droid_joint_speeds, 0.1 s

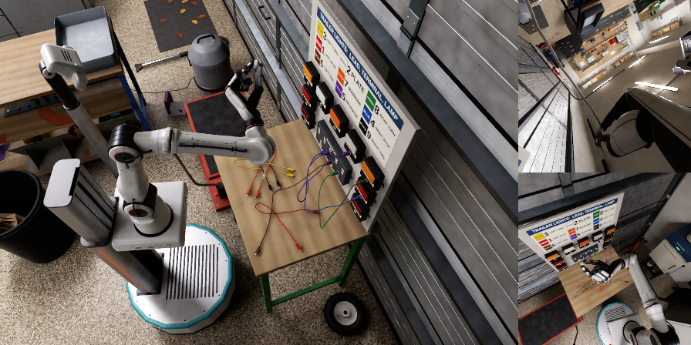R joints 1 5 99 -23 -134 24, 539 270 676, 44 79 42, -88 48 0, 0, tips 21 53 177, 22 82 179, 9 65 89, -15 62 79, -31 60 72. Torso joints 578. Base. Camera 557 -707 1564, -2 53 -85, 100 -5 -5

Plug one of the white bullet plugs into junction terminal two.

[0.00, 0.00, 0.00, 0.00, 0.00, 0.00, 1.00, 0.000, 0.000, 0.000, 0.000, 0.000, 0.000, 0.000, 0.000, 0.000, 0.000, 0.000, 0.000, 0.000, 0.000, 0.000, 0.000, 0.000, 0.000, 0.00]
